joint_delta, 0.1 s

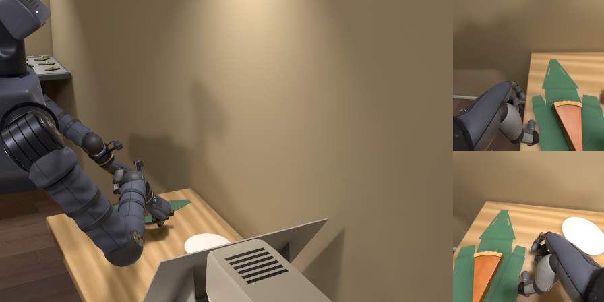R joints 32 12 -72 97 10 -70 97, 435 109 30, -11 48 -87, 96 -16 -22, 30, tips 16 16 107, 16 78 107, 6 44 74, -10 40 66, -21 39 59. L joints 6 71 -50 119 18 -41 109, 404 286 31, 7 -49 -87, -84 -49 21, 30, tips 16 -16 107, 16 -78 108, 6 -43 74, -10 -40 66, -21 -39 59. Torso joints 835. Camera 0 -1330 926, 40 83 -39, 91 -41 6

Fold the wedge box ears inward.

R498495513492520489506500t500500500i500500500m500500500r500500500l500500500 L512500498495545492494501t500500500i500500500m500500500r500500501l500501500
